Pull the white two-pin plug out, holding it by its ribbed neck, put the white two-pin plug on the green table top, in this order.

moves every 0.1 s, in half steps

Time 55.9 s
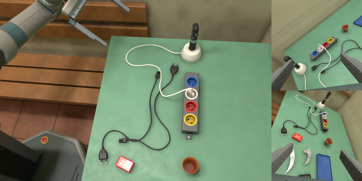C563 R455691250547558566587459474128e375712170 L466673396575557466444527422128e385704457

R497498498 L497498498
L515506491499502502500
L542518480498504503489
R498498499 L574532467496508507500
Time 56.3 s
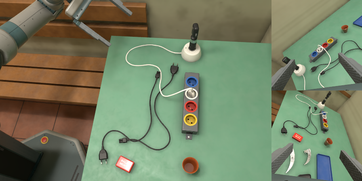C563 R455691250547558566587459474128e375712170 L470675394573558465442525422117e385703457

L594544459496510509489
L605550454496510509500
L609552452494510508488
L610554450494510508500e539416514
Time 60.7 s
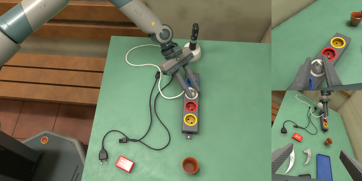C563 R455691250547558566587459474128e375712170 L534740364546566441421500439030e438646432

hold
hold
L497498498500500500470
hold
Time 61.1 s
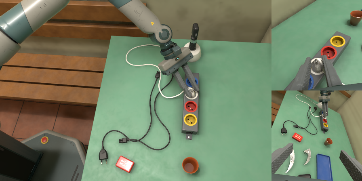C563 R455691250547558566587459474128e375712170 L533740365546566441421500439016e438646432

hold
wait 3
L497490498
L497484498
L497470498
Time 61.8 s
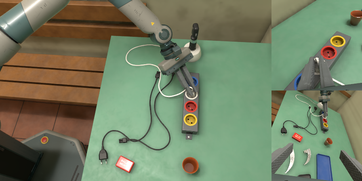C563 R456691250547558566587459474128e375712170 L533740365545567441421500439012e438646432

L497456498
L497442498
L496438499
L496456502
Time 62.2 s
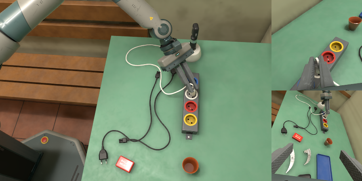C563 R455691249547558566587459474128e375712170 L533732364546566441421500439012e437641432

L499468502
hold
L498488499
hold
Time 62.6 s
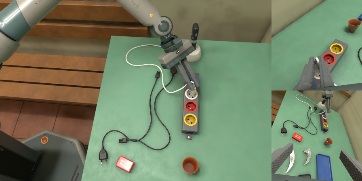C563 R455691250547558566587459474128e375712170 L533729365546566441421500439012e436638432

hold
hold
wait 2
L487496498491488511500
L474496495479474525500
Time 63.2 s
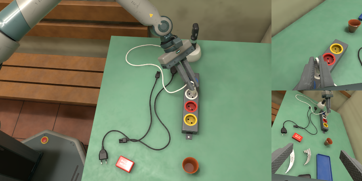C563 R455691250547558566587459474128e375712170 L533729365546566441422498438012e436638432

L461496494467458538500
L455498492459448547500
L447504489454440556500
L444510487450436561500
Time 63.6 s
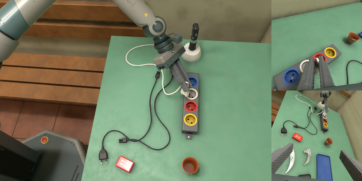C563 R455691250547558566587459474128e375712170 L527729363546565439445466423012e433636435

L442518483448434564500
L444526480446434563500
L448538477446434563500
L452550478448434561500
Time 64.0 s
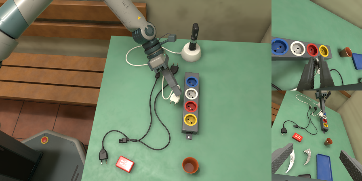C563 R455691250547558566587459474128e375712170 L518734360546562437495431428012e430638438

L464558479456442552500
L474560481465454542500
L486548486478472526500
L493534488488486514500
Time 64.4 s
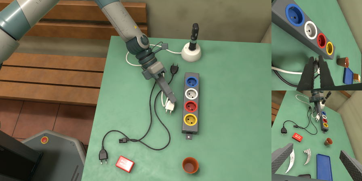C563 R455691250547558566587459474128e375712170 L513744357548561437533421449012e429648441

L497522491e514518490
L498518492e524502478
L501516491500500500500e529490471
L503516492e532484466
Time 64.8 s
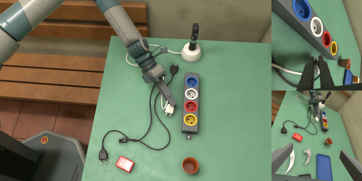C563 R455691250547558566587459474128e375712170 L513748356548560436536420451012e432650439

L504514493500498500500e527486470
hold
hold
hold
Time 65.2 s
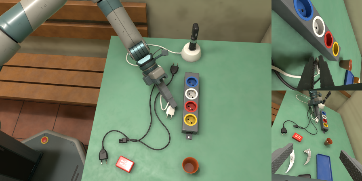C563 R455691250547558566587459474128e376712170 L514750355549560437536420452012e434649436

hold
hold
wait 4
L497500498500500500515
hold
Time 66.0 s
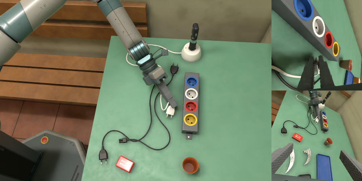C563 R455691250547558566587459474128e376712170 L514750355549560437537420452023e434649436

hold
hold
L495496504
L487492513
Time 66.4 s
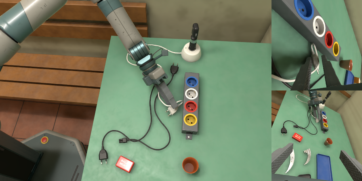C563 R455691250547558566587459474128e376712170 L514750355549560437537420452027e434649436

L479484525
L469470537
L464452543500500500513
L464430543e461432520
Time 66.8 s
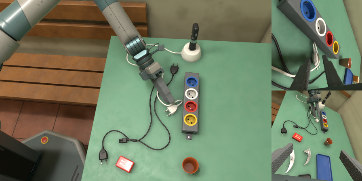C563 R455691250547558566587459474128e376712170 L510746360549560437537420452040e430645440

L467410538500500500518e460412510
L472398532
L479394525500500500512
L485402519
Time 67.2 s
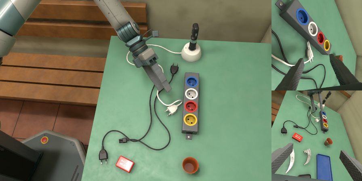C563 R455691250547558566587459474128e375712170 L505731366549560437536420452070e422630442

L490420512
L493450507
L496476502
hold
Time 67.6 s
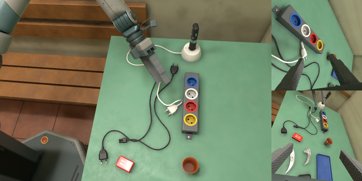C563 R455691250547558566587459474128e376712170 L504721368549560437537420452070e419619439

hold
hold
hold
hold
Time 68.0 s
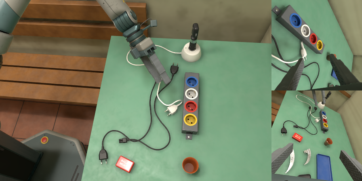C563 R455691250547558566587459474128e376712170 L504721368549560437537420452070e419618439

hold
L497496498
hold
hold
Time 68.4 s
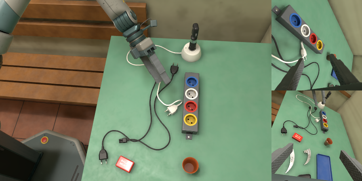C563 R455691250547558566587459474128e376712170 L504721368549560437537420452070e419618439

hold
hold
hold
hold
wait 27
done
